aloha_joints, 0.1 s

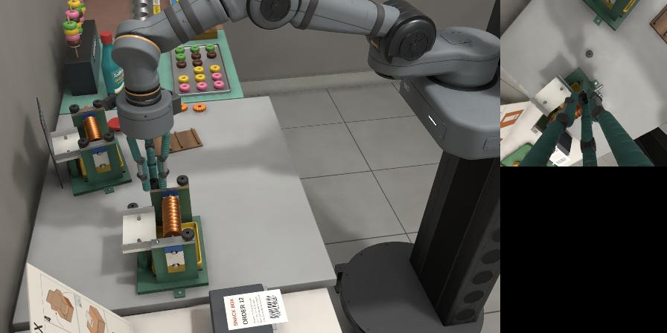R joints -4 -3 62 52 -21 76 161, 721 70 143, 3 1 -100, 7 -100 0, 22. Torso joints 760. Base. Camera 648 866 821, -12 -76 -64, -99 16 0
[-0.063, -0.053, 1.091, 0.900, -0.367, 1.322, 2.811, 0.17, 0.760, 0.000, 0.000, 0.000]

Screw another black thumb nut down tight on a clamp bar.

[-0.056, -0.058, 1.090, 0.897, -0.367, 1.326, 2.764, 0.29, 0.760, 0.000, 0.000, 0.000]
